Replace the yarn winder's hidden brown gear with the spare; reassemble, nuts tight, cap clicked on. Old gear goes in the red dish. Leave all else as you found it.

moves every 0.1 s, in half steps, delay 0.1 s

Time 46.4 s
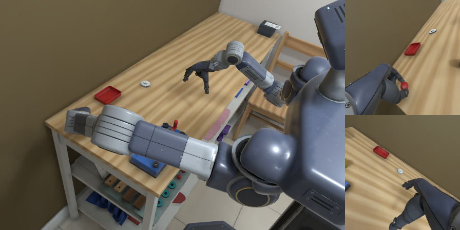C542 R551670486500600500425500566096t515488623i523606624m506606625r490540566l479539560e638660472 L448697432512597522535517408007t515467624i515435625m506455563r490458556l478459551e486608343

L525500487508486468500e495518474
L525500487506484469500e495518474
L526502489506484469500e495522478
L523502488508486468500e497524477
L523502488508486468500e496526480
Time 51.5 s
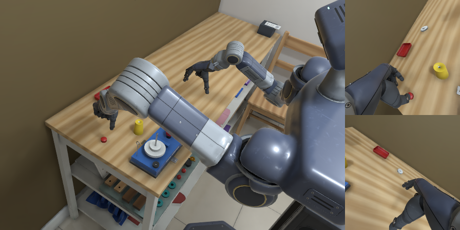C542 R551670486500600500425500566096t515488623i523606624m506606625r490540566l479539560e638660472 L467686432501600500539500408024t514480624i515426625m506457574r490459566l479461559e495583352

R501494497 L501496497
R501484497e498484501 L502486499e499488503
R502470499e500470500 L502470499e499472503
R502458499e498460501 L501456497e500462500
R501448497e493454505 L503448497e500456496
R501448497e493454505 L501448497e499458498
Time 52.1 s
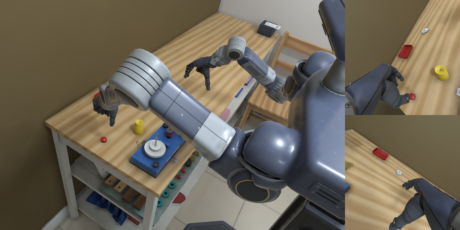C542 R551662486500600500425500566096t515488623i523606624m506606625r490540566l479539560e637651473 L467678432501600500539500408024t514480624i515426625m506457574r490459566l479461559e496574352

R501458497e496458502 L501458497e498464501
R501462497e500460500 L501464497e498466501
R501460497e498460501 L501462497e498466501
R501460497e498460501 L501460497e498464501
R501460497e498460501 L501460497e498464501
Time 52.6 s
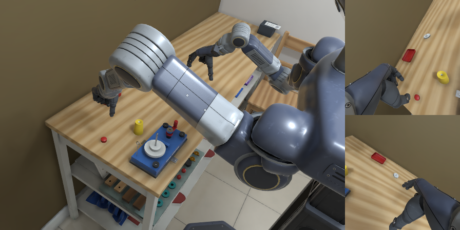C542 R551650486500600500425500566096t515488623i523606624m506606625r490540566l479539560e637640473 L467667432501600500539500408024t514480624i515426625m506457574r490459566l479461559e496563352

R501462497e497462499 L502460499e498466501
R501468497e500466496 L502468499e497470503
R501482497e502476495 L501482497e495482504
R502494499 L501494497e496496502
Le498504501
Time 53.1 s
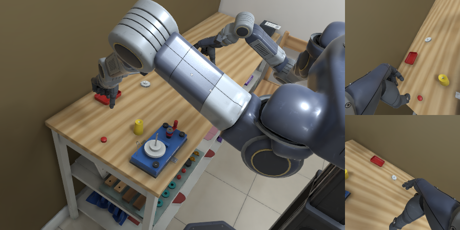C542 R551642485500600500425500566096t515488623i523606624m506606625r490540566l479539560e638633472 L467659432501600500539499408024t514480624i515426625m506457574r490459566l479461559e495556352

hold
hold
hold
B499502505
B495507519
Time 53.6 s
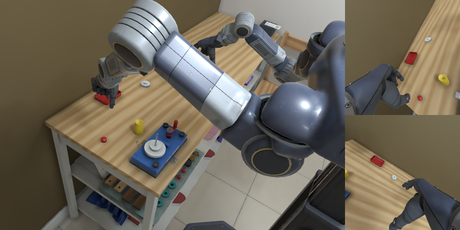C542 R551643485500600500425500566096t515488623i523606624m506606625r490540566l479539560e637633472 L467659431501600500539499408024t514480624i515426625m506457574r490459566l479461559e495556351

B490513536
B487517548
B487517550
B489514541
B493509525
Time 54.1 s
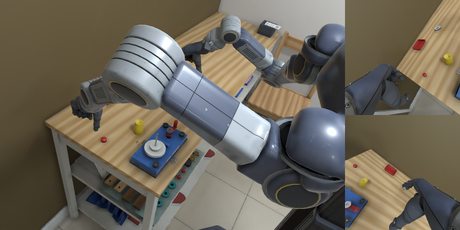C542 R531642463500600501415500553096t515488623i523606624m506606625r490540566l479539560e619633465 L457659395501600501554500416024t514480624i515426625m506457574r490459566l479461559e499556323

hold
hold
hold
hold
hold
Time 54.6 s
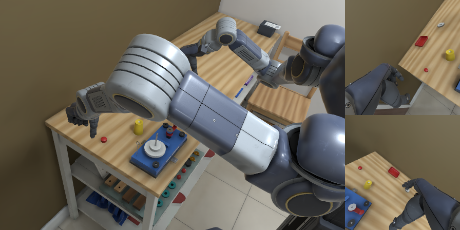C542 R530643463500600500415500552096t515488623i523606624m506606625r490540566l479539560e618633465 L457659395501600500555499416024t514480624i515426625m506457574r490459566l479461559e499556321

hold
hold
hold
hold
hold
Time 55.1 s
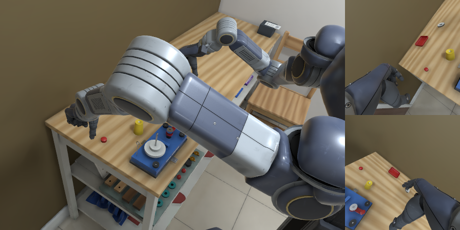C542 R530642462500600500414500552096t515488623i523606624m506606625r490540566l479539560e618633465 L457659394501600500555500416024t514480624i515426625m506457574r490459566l479461559e499556321

hold
L509498505503502501500
L518500521509506501500
L530502539513512501500
L541502554518514501500
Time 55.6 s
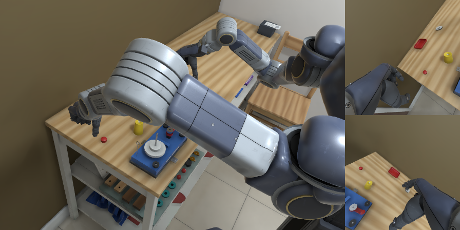C542 R530642462500600500414500552096t515488623i523606624m506606625r490540566l479539560e618633465 L461659399501600506551505414024t514480624i515426625m506457574r490459566l479461559e498558320

L551496569525516502500
L560490579530516505500
L563482582533514506500
L564472584536510508500e485552500
L561462583537506510500e483562496
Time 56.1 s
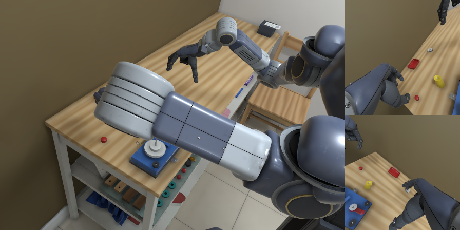C542 R530642462500600500414500552096t515488623i523606624m506606625r490540566l479539560e618633465 L477655423498594534538532413024t514480624i515426625m506457574r490459566l479461559e494568321

L553456573535500511500e484570494
L544450562531492513500e487576495
L533450547526484511500e491576493
L523454529519478509500e494578492
L514464512509476507500e499586494
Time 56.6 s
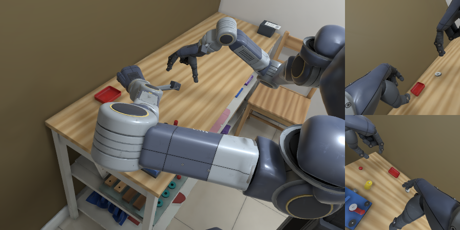C542 R530642462500600500414500552096t515488623i523606624m506606625r490540566l479539560e618633465 L487642439485581556542557429024t514480624i515426625m506457574r490459566l479461559e492587320

L509474496500474504500e504584494
L507486480489474500500e509580496
L508498468480478498500e513578495
L513508460473484494500e516572497
L521516452469492489500e520568496
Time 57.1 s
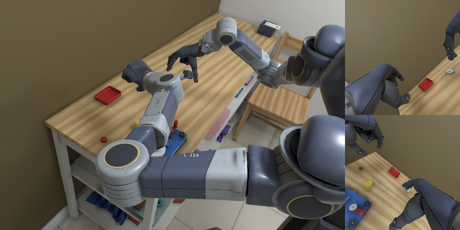C542 R530642462500600500414500552096t515488623i523606624m506606625r490540566l479539560e618633465 L489640433475588541558547433024t514480624i515426625m506457574r490459566l479461559e494609318

L526518448468498485500e522564495
L529518446468504485500e523558497
L534518446468510485500e523550499
L535516448472514486500e523544499
L532512454477516486500e521538498
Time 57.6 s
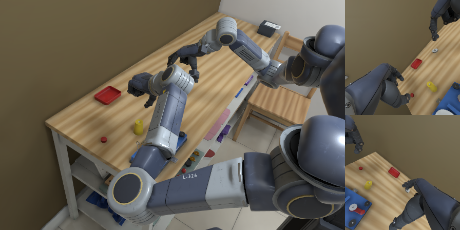C542 R530642462500600500414500552096t515488623i523606624m506606625r490540566l479539560e618633465 L498646418490599513558517420024t514480624i515426625m506457574r490459566l479461559e501625317

L530508459479516487500e520532500
L526506465485516489500e516524502
L521504474488514492500e511518500
L514502481491508495500e507512501
L507500491497504497500
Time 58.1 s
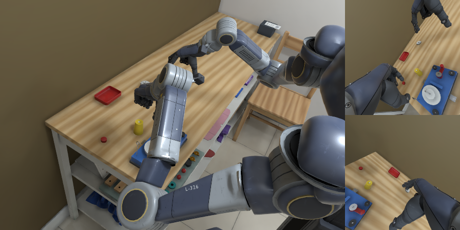C542 R530642462500600500414500552096t515488623i523606624m506606625r490540566l479539560e618633465 L504647409500600500548500412024t514480624i515426625m506457574r490459566l479461559e505632317

hold
hold
L501498497
hold
hold
L500500496
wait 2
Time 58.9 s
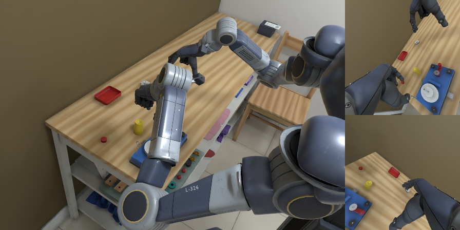C542 R530642462500600500414500552096t515488623i523606624m506606625r490540566l479539560e618633465 L504648409500600500547500412024t514480624i515426625m506457574r490459566l479461559e505632316

hold
Lt501502501i500497501m500500502
Lt500510501i501488502m499499515
Lt500521501i504478501m498481539
Lt500527499i507474499m499451547
Lt501522497i506481497m501441533
Li505489497m502460511
